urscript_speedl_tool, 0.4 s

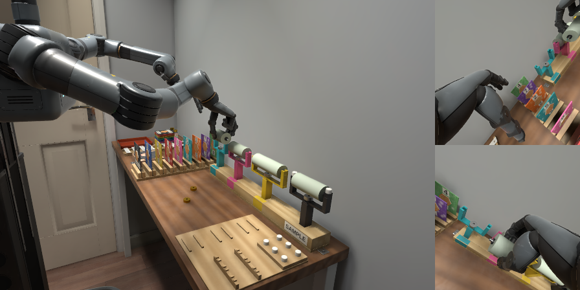R 21 268 1019, -1 100 0, 89 1 46, 38, tips 16 17 123, 26 71 125, 6 71 124, -13 42 56. L -135 224 1285, 0 100 0, -99 0 -16, 96, tips 17 13 122, 29 -106 123, 6 -107 125, -18 -107 121. Base. Camera 476, 0 29 96, 100 -2 0

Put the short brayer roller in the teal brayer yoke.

speedl(in_tool([0.192, 0.096, 0.021, 0.00, 0.00, 0.00]), a=5) # right
rq_move(195) # right
set_thumb([0.000, 0.000, 0.000]) # right
set_index([0.000, 0.000, 0.000]) # right
set_middle([0.000, 0.000, 0.000]) # right
set_ring([0.000, 0.000, 0.000]) # right
speedl(in_tool([0.000, 0.000, 0.000, 0.00, 0.00, 0.00]), a=5) # left
rq_move(0) # left
set_thumb([0.000, 0.000, 0.000]) # left
set_index([0.000, 0.000, 0.000]) # left
set_middle([0.000, 0.000, 0.000]) # left
set_ring([0.000, 0.000, 0.000]) # left
set_base([0.000, 0.000, 0.000])
